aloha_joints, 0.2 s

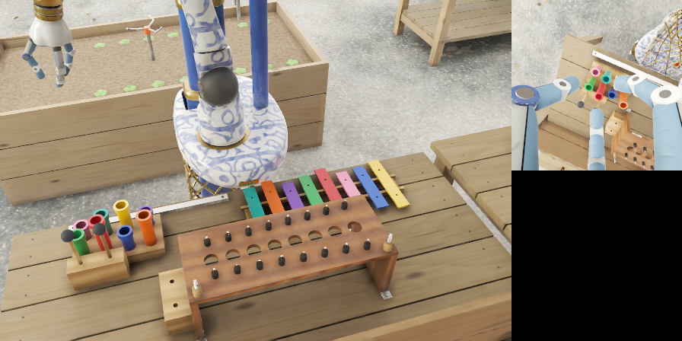R joints -8 -18 -74 94 -24 80 -146, 87 -403 478, -1 -22 -97, 16 96 -22, 46, tips 0 -31 147, 27 15 147, -27 15 147. Torso joints 540. Base. Camera 1166 -155 1040, -72 17 -67, 25 97 -3
[-0.132, -0.321, -1.290, 1.642, -0.413, 1.390, -2.552, 0.32, 0.000, -0.031, 0.147, 0.027, 0.015, 0.147, -0.027, 0.015, 0.147, 0.540, 0.000, 0.000, 0.000]

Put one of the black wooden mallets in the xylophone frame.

[0.017, -0.123, -1.132, 1.595, -0.277, 1.339, -2.464, 0.32, 0.000, -0.031, 0.147, 0.027, 0.016, 0.147, -0.027, 0.016, 0.147, 0.540, 0.000, 0.000, 0.000]
